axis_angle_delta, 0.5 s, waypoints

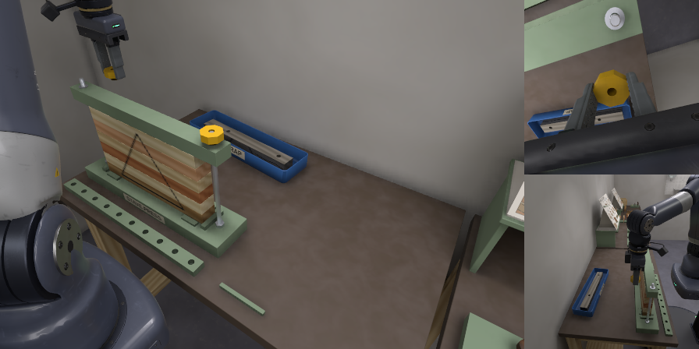R 431 342 1069, 1 1 -100, 0 100 1, 38. Base. Camera 26 -363 1363, 64 45 -62, 58 -81 2

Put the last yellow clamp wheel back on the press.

position: -6.5 2.2 3.7; rotation: -0.02 0.00 1.00 33.4; gripper: 0.1
base: 0.0 0.0 0.0
